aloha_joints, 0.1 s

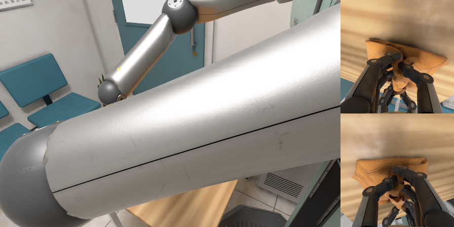R joints 80 -10 -126 52 -71 14 -98, 520 -30 55, -14 -22 -97, -27 -93 25, 8, tips 0 -7 143, 23 -2 144, 0 18 147, -23 4 146. L joints 73 23 -113 105 -44 -25 56, 414 -6 55, 10 -30 -95, 28 92 -26, 7, tips 0 10 143, 23 0 144, 0 -14 147, -23 -6 146. Torso joints 844. Base. Camera 245 423 618, 28 -74 -61, -95 -29 -8
[1.271, 0.404, -1.979, 1.831, -0.772, -0.429, 0.980, 0.05, 0.000, 0.010, 0.143, 0.023, 0.000, 0.144, 0.000, -0.014, 0.147, -0.023, -0.006, 0.146, 1.395, -0.174, -2.198, 0.911, -1.245, 0.246, -1.702, 0.06, 0.000, -0.007, 0.143, 0.023, -0.002, 0.144, 0.000, 0.018, 0.147, -0.023, 0.004, 0.146, 0.844, 0.000, 0.000, 0.000]

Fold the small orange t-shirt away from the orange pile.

[1.275, 0.389, -1.985, 1.819, -0.782, -0.422, 0.993, 0.42, 0.000, 0.040, 0.145, 0.023, -0.032, 0.146, 0.000, -0.032, 0.147, -0.023, -0.036, 0.146, 1.391, -0.164, -2.194, 0.918, -1.234, 0.242, -1.703, 0.43, 0.000, -0.039, 0.145, 0.023, 0.034, 0.147, 0.000, 0.037, 0.147, -0.023, 0.037, 0.147, 0.844, 0.000, 0.000, 0.000]
